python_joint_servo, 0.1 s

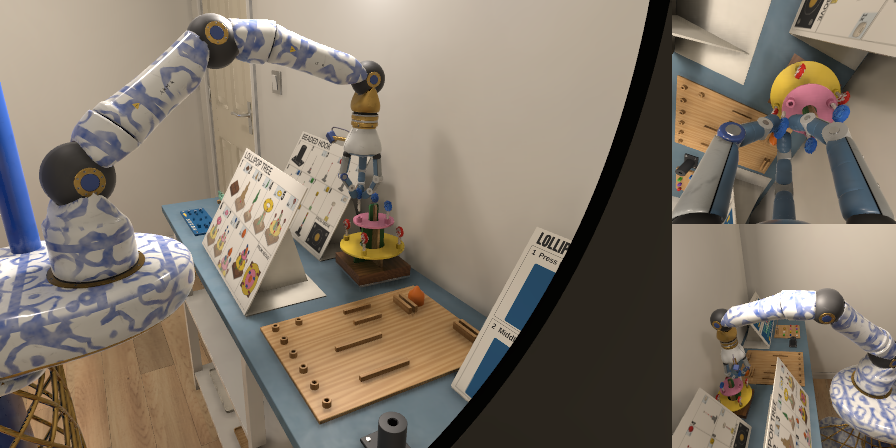R joints -17 46 -27 67 20 74 -5, 620 22 1018, -5 -1 -100, 100 -8 -5, 12, tips 0 -14 147, 12 7 146, -12 7 146. Torso joints 573. Base. Camera 90 -862 1345, 44 82 -37, 88 -47 0
arm.servo_j([-0.298, 0.807, -0.475, 1.175, 0.341, 1.291, -0.083])
arm.gripper.move(0.012)
arm.move_thumb(0.000, -0.014, 0.147)
arm.move_index(0.012, 0.007, 0.146)
arm.move_middle(-0.012, 0.007, 0.146)
torso.move(0.573)
base.move(0.000, 0.000, 0.000)

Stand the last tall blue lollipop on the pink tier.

arm.servo_j([-0.299, 0.837, -0.465, 1.155, 0.354, 1.272, -0.069])
arm.gripper.move(0.000)
arm.move_thumb(0.000, -0.009, 0.145)
arm.move_index(0.007, 0.004, 0.144)
arm.move_middle(-0.008, 0.004, 0.144)
